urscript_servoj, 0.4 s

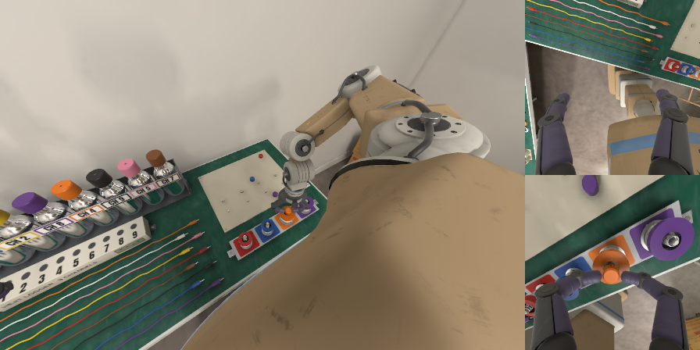R joints 75 66 -117 131 -60 -31 -74, 194 -359 67, 0 0 -100, -74 -67 0, 25, tips 0 -22 129, 0 19 131. L joints 141 25 -98 114 -84 48 -91, 294 183 448, 0 0 -100, 0 -100 0, 126, tips 0 75 146, 0 -74 147. Torso joints 556. Base. Head -49 51. Camera 67 -59 665, 41 -48 -77, -76 -65 0
servoj([1.3056, 1.1574, -2.0465, 2.2882, -1.0479, -0.5476, -1.2949]) # right
rq_move(205) # right
set_thumb([0.000, -0.022, 0.129]) # right
set_index([0.000, 0.019, 0.131]) # right
servoj([2.4682, 0.4391, -1.7077, 1.9962, -1.4647, 0.8300, -1.5949]) # left
rq_move(0) # left
set_thumb([0.000, 0.075, 0.146]) # left
set_index([0.000, -0.074, 0.147]) # left
set_torso([0.556])
set_base([0.000, 0.000, 0.0000])
set_head([-0.8609, 0.8828])

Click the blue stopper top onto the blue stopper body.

servoj([1.3865, 1.1536, -2.0190, 2.2681, -1.1169, -0.4649, -1.3049]) # right
rq_move(178) # right
set_thumb([0.000, -0.028, 0.130]) # right
set_index([0.000, 0.027, 0.130]) # right
servoj([2.4670, 0.4396, -1.7081, 1.9970, -1.4641, 0.8286, -1.5945]) # left
